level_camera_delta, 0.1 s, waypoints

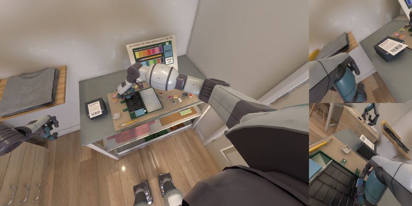R -207 691 523, 4 98 18, -95 9 -31, 11, tips 24 35 133, 27 79 136, 9 54 80. L -558 621 223, 0 100 -1, 38 -1 -92, 17, tips 24 -32 133, 26 -84 135, 8 -54 93. Camera 733, 0 83 55, 100 0 0

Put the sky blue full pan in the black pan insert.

R502502503500499499489t500505499i501494498m500501498 L500500500502500499501t500500500i500500500m500500501
